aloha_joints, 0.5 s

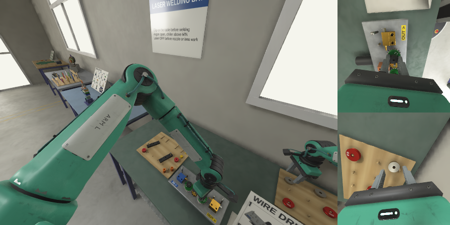R joints 92 55 -120 70 -78 63 -80, 650 -513 65, 0 1 -100, 100 5 0, 51. L joints 109 -4 -131 108 99 -45 150, 421 -59 90, -1 0 -100, -76 65 1, 22. Torso joints 739. Base. Camera 143 20 690, 81 22 -55, 26 -96 0
[1.907, -0.072, -2.280, 1.890, 1.735, -0.792, 2.625, 0.20, 1.605, 0.952, -2.100, 1.226, -1.362, 1.105, -1.398, 0.47, 0.739, 0.000, 0.000, 0.000]

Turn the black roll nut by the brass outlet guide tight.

[1.876, -0.041, -2.246, 1.892, 1.699, -0.833, 1.957, 0.12, 1.607, 0.953, -2.100, 1.228, -1.363, 1.106, -1.397, 0.47, 0.739, 0.000, 0.000, 0.000]
